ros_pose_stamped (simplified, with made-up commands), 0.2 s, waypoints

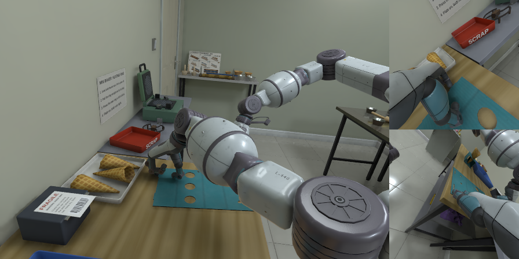R 618 -411 -8, 20 -9 -98, 23 97 -4, 35, tips 72 128 92, 38 177 120, 6 189 126. L 874 -222 7, -11 3 -99, -96 25 12, 29, tips 24 -25 134, 24 -95 137, 9 -55 93. Base. Camera 753 466 494, 4 -92 -39, -99 -7 7
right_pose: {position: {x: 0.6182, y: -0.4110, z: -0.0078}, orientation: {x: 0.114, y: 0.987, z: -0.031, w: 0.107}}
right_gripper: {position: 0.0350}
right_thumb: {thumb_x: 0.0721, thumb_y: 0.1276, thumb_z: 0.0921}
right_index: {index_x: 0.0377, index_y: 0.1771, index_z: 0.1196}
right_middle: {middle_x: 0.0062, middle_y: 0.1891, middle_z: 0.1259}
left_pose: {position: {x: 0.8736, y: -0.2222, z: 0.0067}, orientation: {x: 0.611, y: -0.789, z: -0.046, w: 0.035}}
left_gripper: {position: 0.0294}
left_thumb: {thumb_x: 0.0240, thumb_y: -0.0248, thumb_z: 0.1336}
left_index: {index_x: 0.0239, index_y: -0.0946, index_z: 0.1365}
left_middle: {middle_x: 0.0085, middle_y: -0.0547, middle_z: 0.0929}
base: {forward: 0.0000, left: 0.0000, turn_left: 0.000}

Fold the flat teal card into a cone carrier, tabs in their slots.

right_pose: {position: {x: 0.6173, y: -0.4162, z: -0.0208}, orientation: {x: 0.107, y: 0.987, z: -0.074, w: 0.098}}
right_gripper: {position: 0.0203}
right_thumb: {thumb_x: 0.0725, thumb_y: 0.1277, thumb_z: 0.0922}
right_index: {index_x: 0.0398, index_y: 0.1668, index_z: 0.1299}
right_middle: {middle_x: 0.0093, middle_y: 0.1771, middle_z: 0.1378}
left_pose: {position: {x: 0.8722, y: -0.2236, z: 0.0258}, orientation: {x: 0.611, y: -0.789, z: -0.047, w: 0.039}}
left_gripper: {position: 0.0283}
left_thumb: {thumb_x: 0.0239, thumb_y: -0.0247, thumb_z: 0.1335}
left_index: {index_x: 0.0245, index_y: -0.0911, index_z: 0.1359}
left_middle: {middle_x: 0.0086, middle_y: -0.0548, middle_z: 0.0929}
